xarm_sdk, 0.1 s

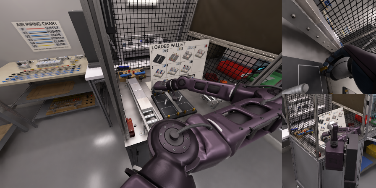R 231 -509 35, 29 -22 -93, 95 15 26, 4, tips 13 31 105, 20 49 106, 5 46 105, -9 35 49, -19 35 44. Base. Head -60 43. Camera 90 -75 447, 36 -63 -68, -87 -50 0
arm.set_servo_cartesian([231.0, -509.4, 35.0, 164.6, 14.5, 95.2])
arm.set_gripper_position(43)
arm.move_thumb(12.9, 30.9, 105.0)
arm.move_index(20.2, 49.0, 105.5)
arm.move_middle(5.1, 46.2, 105.0)
arm.move_ring(-8.7, 35.2, 48.8)
arm.move_little(-18.6, 34.8, 44.0)
base.move(0.0, 0.0, 0.0)
head.move(-60.2, 43.0)

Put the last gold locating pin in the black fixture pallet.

arm.set_servo_cartesian([231.3, -509.3, 34.7, 164.7, 14.5, 95.3])
arm.set_gripper_position(16)
arm.move_thumb(12.9, 31.9, 105.0)
arm.move_index(20.2, 50.0, 105.5)
arm.move_middle(5.1, 47.2, 105.0)
arm.move_ring(-8.8, 35.2, 48.9)
arm.move_little(-18.3, 34.8, 44.0)
